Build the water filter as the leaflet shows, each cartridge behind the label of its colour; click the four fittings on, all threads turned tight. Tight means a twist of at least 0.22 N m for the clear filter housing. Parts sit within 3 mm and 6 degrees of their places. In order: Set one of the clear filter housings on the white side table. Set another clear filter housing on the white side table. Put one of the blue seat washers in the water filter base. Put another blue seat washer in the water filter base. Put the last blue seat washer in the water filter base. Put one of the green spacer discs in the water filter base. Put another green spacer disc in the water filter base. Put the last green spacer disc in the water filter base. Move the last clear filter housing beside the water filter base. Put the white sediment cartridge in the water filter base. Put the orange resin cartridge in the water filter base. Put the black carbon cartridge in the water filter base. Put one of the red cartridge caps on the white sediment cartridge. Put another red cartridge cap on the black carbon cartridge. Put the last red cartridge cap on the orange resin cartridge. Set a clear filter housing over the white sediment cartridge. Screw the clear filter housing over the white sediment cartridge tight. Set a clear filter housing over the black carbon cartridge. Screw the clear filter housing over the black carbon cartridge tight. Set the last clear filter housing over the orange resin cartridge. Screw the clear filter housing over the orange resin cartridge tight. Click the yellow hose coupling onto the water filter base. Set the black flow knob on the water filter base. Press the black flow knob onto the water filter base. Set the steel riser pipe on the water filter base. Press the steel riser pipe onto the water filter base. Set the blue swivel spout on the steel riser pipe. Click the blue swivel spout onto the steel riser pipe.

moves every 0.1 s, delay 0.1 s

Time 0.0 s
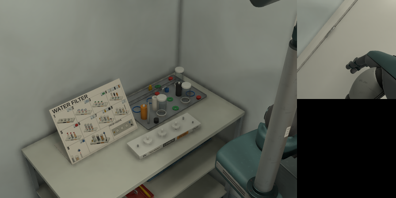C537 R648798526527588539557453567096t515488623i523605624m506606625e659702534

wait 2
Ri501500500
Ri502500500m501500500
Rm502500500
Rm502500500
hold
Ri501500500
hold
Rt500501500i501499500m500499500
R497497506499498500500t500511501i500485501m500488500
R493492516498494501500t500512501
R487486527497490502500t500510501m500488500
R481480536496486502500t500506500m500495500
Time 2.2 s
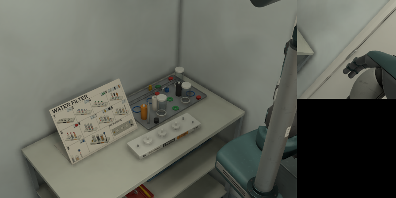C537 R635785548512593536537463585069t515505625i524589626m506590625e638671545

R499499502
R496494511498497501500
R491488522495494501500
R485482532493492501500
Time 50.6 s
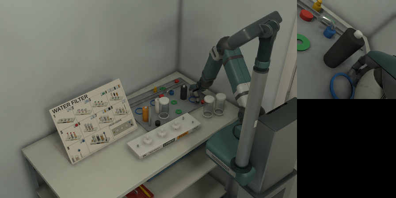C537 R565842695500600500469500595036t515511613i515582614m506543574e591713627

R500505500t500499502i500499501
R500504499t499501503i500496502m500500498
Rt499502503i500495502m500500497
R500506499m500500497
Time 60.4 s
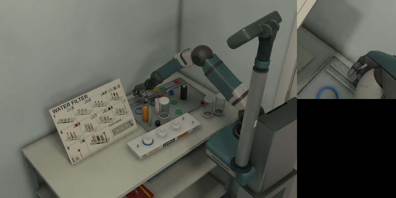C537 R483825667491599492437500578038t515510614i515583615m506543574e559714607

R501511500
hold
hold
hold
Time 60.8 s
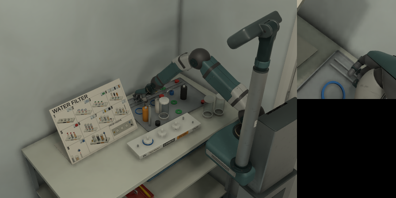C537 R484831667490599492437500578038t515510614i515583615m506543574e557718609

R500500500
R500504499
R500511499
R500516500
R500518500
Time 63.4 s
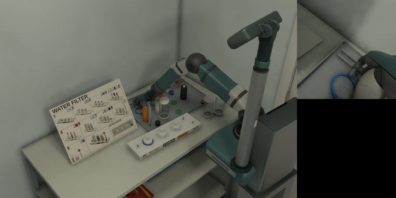C537 R484842666491599492437500578031t515514610i515579610m506544566e554726611

R500480500t500503499m500501499
R500473500
R500461500
R501452499
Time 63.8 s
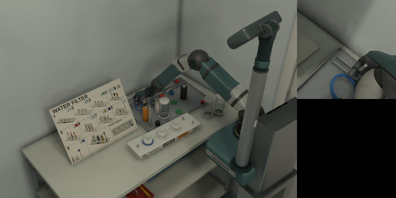C537 R484833666490599492437500578032t515514610i515578610m506544565e556720610

R504449494
R507450488
R512457478500499500500
R517464468500498500500
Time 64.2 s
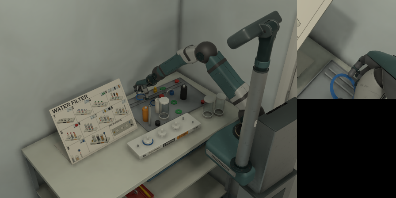C537 R486812663490599492437499577032t515514610i515578610m506545565e563707603

R521474461500497499500
R524481457500496499500
R524486455499496499500
R525487454499496500500
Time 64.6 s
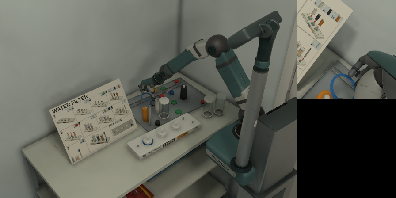C537 R495801646490599492433499574032t515514610i515578610m506545565e573692592

R525487453500496500500
R525488453500495499500
R525490453499494499500
R524495454499494499500
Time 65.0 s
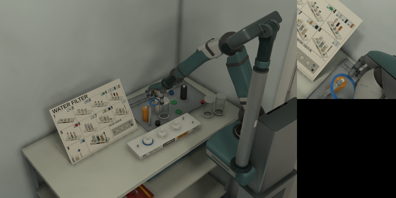C537 R507795625491599492427499569032t515514610i515578610m506545565e587681577

R521510458499495500500
R518527465499495500500
R510542478
R504550490
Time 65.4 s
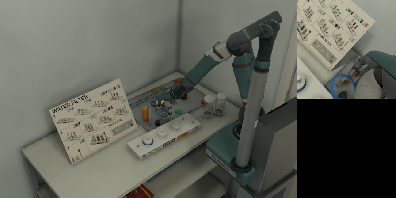C537 R515802611491599491423499564032t515514610i515578610m506545565e590679573

R501552496
R500550498500499500500
R500542499
R500532500500500500500
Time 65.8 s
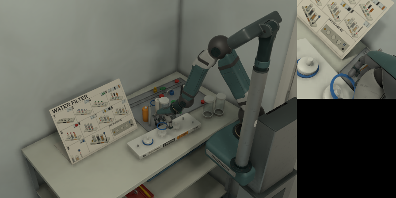C537 R515824609492599490423500563032t515514610i515578610m506545565e573688582

R500517501
hold
hold
R501499500t501504499
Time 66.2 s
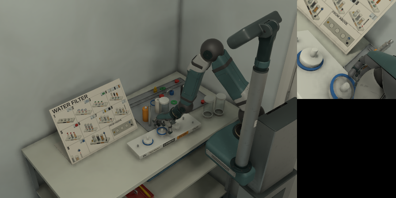C537 R515830610492599490423500564032t515514610i515578610m506545565e566694587

R500500500
R500501500497503501500
R500503500495506501500
R501506500496505501500
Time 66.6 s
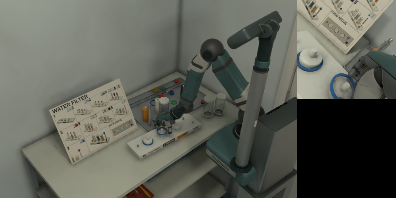C537 R515830609491599488425501566032t516515610i515579610m506545565e566694587

R501508500
R500509500
R500509500
hold
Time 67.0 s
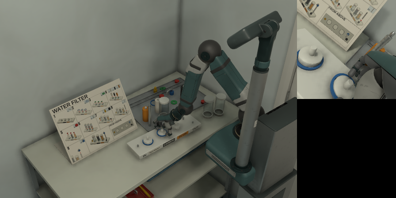C537 R515834609490599486427502568032t516515610i515579610m506545565e564696588

hold
R500500500
hold
Rt500502500i500498500
Rt500501500i500499500
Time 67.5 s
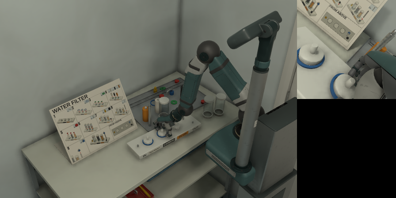C537 R515835609490599486427502568032t516515610i515579610m506545565e563698589

Rt500499502i500501502
Rt500497505i500503505
Ri500504506
Rt500497503i500504504m500499505
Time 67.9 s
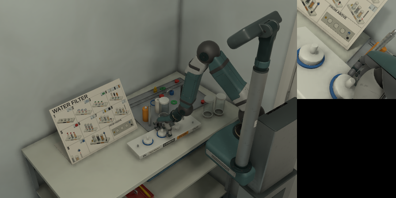C537 R515835609490599486427502568035t515513613i515581614m506545565e563698589

Rt500498502
Ri500503502m500499505
Ri500504502
Rt499499500
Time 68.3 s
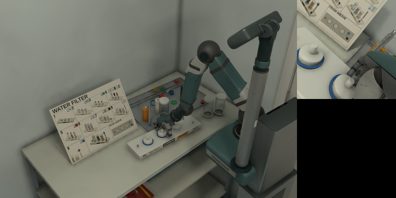C537 R515834609490599487427502568037t515511615i515582616m506543570e563697589

Ri499504501
Rt500499500
Ri499504501
R500500500i499503501m500500504
R500490500t500500499i500502499
R500478500i500502498
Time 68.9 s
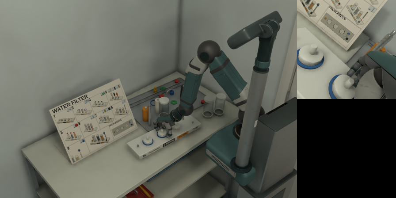C537 R515834609489599487427501568039t515510616i515584617m506543571e563697588

R500463500i500499498
R500453503500501500500i500499499
R499452513500502500500
R497456524500504499500
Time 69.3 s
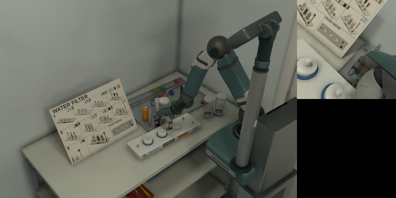C537 R515820610489599487427502569039t515510615i515584615m506543574e575688582

R495467536500506499500
R494478545501507500500
R494487551501508500500
R495493553501508500500
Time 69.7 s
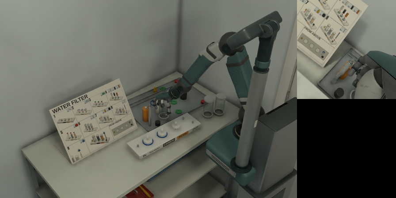C537 R513805624489599488433502574038t515510615i515584615m506543574e584683580

R495496555501507499500
R495496555501506499500
R495495554502506500500
R495495554502506500500
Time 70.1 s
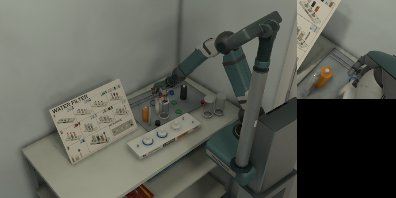C537 R510803646489599490441502581038t515510615i515584615m506543574e581687589

R495495554501506500500
R495497554501505500500
R495504553502504500500
R496513549502504500500
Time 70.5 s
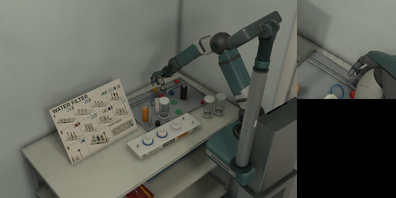C537 R508801669489599492448501586038t515510615i515584615m506543574e577693599

R497528538501503500500
R498542526501502500500
R499549513
R501550504
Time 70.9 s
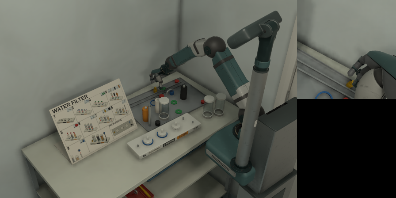C537 R506812685489599493452501588038t515510615i515584615m506543574e572705611

R501543500
R501532500
R500517500
hold
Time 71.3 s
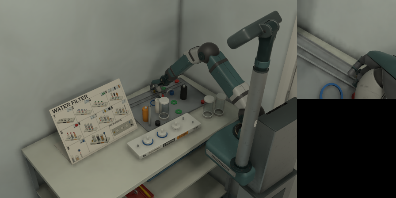C537 R506830686489599494452500588038t515510615i515584615m506543574e568716617

hold
hold
hold
R501508500
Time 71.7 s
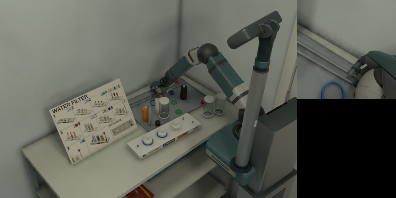C537 R506831686489599494452500588038t515510615i515584615m506543574e567717617

R501516500
R500519500
R500518500
R500517499
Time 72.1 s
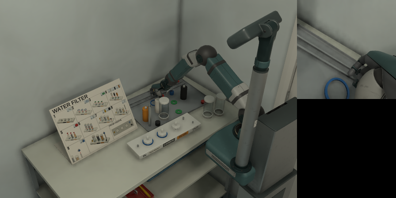C537 R506837686489599494452500588038t515510615i515584615m506543574e566720619

R500515500
R500510500
hold
hold
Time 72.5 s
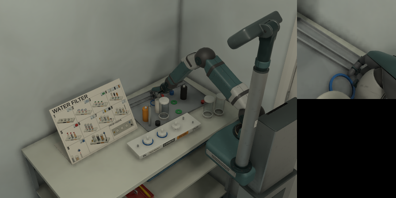C537 R506841686489599494452500588038t515510614i515584615m506543574e565724620

R500506500t501505493i501495493
R500508500
R500508500t501505494i501495494
R501506500t499500501i499500500
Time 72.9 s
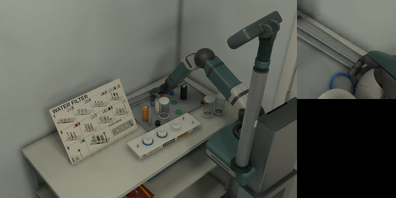C537 R506843686489599494452500588032t516514608i516580609m506543574e565725621

R501505500t499502503i500497502m500500498
Ri500495501m500500497
Rm500500497
Rt499503502m500500497
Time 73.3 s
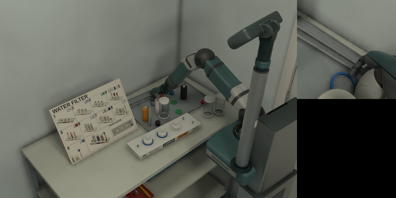C537 R506843686489599494452500588032t516514609i515580610m506543572e565725621

Rm500500497
hold
Rt498503501m500500497
R501503499
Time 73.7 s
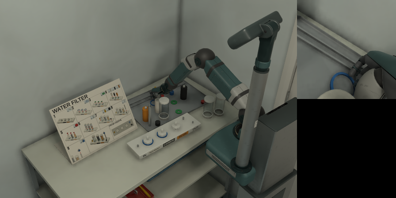C537 R506843686489599494452500588032t517514609i515580610m506543569e565725621

R501499499m500500497
R501494500
R500489500
R500480500t500503499m500501498
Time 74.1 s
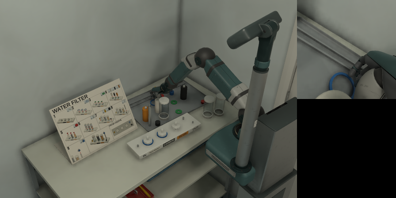C537 R506841686489599494452500588031t515515611i516578610m506543566e565724620

R500472499t501503499
R504462497
R509455493
R520459485500501500500
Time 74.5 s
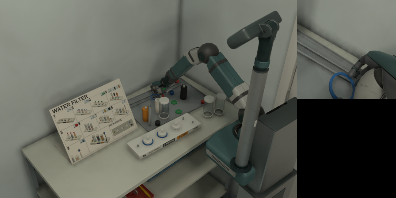C537 R507828686489599494452500588031t515515610i515578610m506544564e568716617

R530470477500502500500
R537484471499502500500
R541495468499503500500
R542502467499503500500
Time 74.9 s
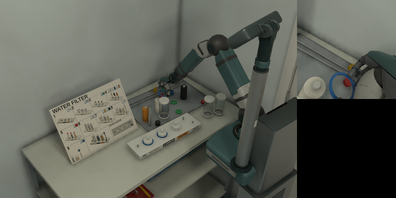C537 R520817675488599495455499589031t515515610i515578610m506544564e576701608

R542504465499503499500
R539504463
R535504460500501500500
R527504456500499500500
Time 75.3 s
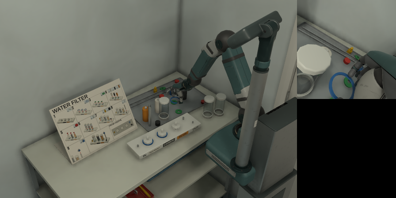C537 R537818660488599495458500591031t515515610i515578610m506544564e584692602

R517504452500496500500
R502504450499493499500
R488505451499490499500
R480511453499488500500
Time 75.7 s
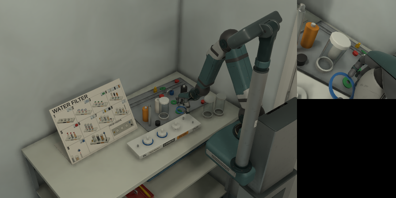C537 R542820640488599494452499588031t515515610i515578610m506544564e586687594

R479517458499488500500
R484522471499491500500
R491523484
R496515493
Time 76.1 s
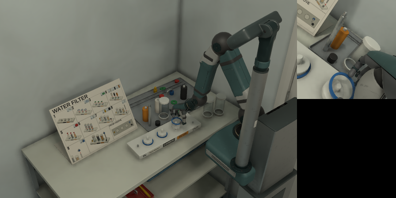C537 R535827625490599493440500580031t515515610i515578610m506544564e578690593

R498505497500499500500
hold
hold
R499503501499500499500
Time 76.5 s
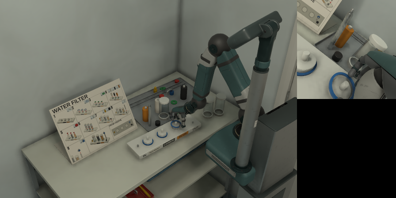C537 R535830624490599492439500579031t515515610i515578610m506544564e575692594

R499505501499499498500
R500507501
R500508501
R500508500
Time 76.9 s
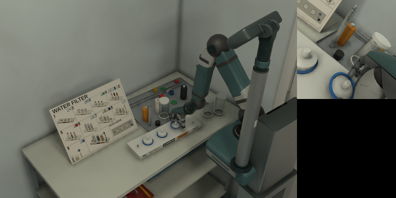C537 R535832624492599491438502578031t515515610i515578610m506544564e574693595

R500507500
R500505500
hold
hold
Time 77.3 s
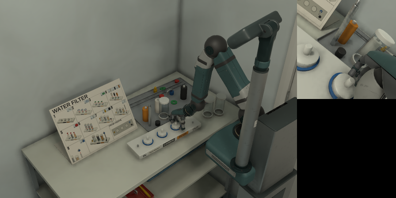C537 R534835624492599491438502578031t515515610i515578610m506544564e572696597

hold
Rt500502500i500499500
Rt500499500i500499500
Rt500499502i500502503
Rt500497505i500504506
Rt500497505i500505506m500500502
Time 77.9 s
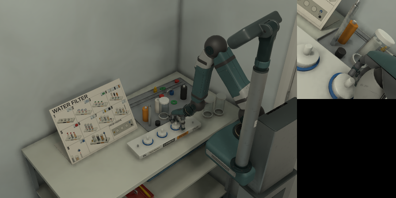C537 R534835624492599491438502578032t515514610i515578611m506544564e572696597

Rt500497504m500499505
Ri500503502m500499506
Rt499497501i499503501
Ri499503501
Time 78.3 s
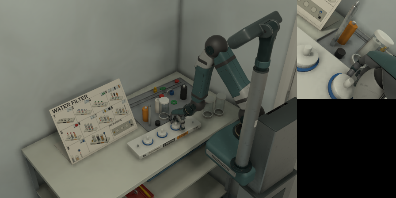C537 R534834624492599492438501578036t515512615i516582616m506543568e572696597

Ri499503501
Rt500497500i500503501
Rt500497500i500503501
hold
R501497501i500504501
R503487503499501499500
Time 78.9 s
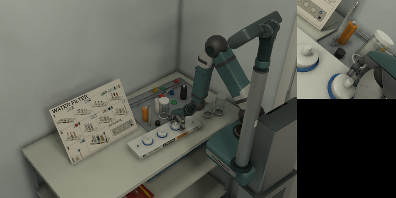C537 R535834624492599492438501578039t515509616i515583617m506543570e572695597

R508480511500502499500t501506493i500496493m500500504
R517479523502504498500
R521486536503505497500i500494493
R519493545504504496500t500502500i500498500
